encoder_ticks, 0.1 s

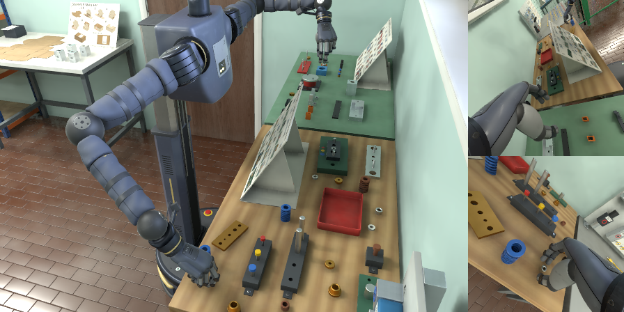R joints 113 124 -141 90 109 -30 -54, 249 -607 820, 0 0 -100, 100 7 0, 25, tips 15 27 125, 24 67 125, 7 67 126, -10 41 66, -21 39 60. L joints 103 90 -99 103 123 -75 -60, 418 399 1094, 0 0 -100, -33 94 0, 57, tips 15 -11 124, 24 -82 125, 6 -83 126, -10 -40 66, -21 -40 59. Torso joints 761. Base. Camera 563 -1204 1672, -27 78 -56, 95 30 -4
3332,3463,442,3077,3290,1709,1438,25,15,27,125,24,67,125,7,67,126,-10,41,66,-21,39,60,3224,3069,925,3220,3446,1197,1360,57,15,-11,124,24,-82,125,6,-83,126,-10,-40,66,-21,-40,59,761,0,0,2048

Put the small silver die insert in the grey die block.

3332,3463,443,3077,3290,1709,1438,16,15,33,125,24,63,125,7,62,126,-10,41,66,-21,39,60,3224,3068,925,3220,3445,1197,1360,56,15,-11,124,24,-82,125,6,-83,126,-10,-40,65,-21,-40,59,761,0,0,2048
